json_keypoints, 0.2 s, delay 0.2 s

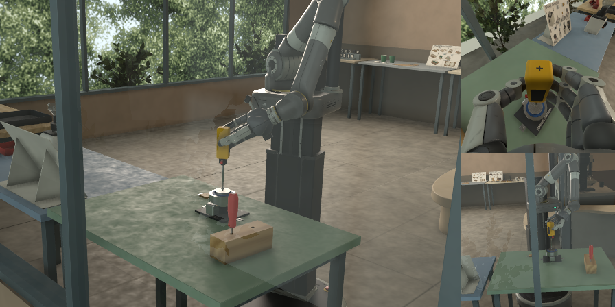R 454 -32 1072, 29 -82 -50, -94 -34 0, 36, tips 0 -31 175, 30 28 178, 0 28 178, -30 28 178. Camera 2114 914 1529, -84 -47 -26, -49 87 2
{"arm": {"points": [419.7, 65.6, 1132.2, 480.6, -22.8, 1071.9, 428.2, -41.6, 1072.1], "thumb": [0.0, -30.6, 175.1], "index": [30.3, 28.5, 177.9], "middle": [0.0, 28.4, 177.9], "ring": [-30.3, 28.4, 177.6]}}

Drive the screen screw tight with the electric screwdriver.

{"arm": {"points": [419.0, 66.2, 1123.9, 473.1, -24.4, 1063.3, 434.5, -38.3, 1063.4], "thumb": [0.0, -3.5, 164.7], "index": [30.3, 13.8, 173.5], "middle": [0.0, 12.5, 172.9], "ring": [-30.3, 12.6, 172.8]}}
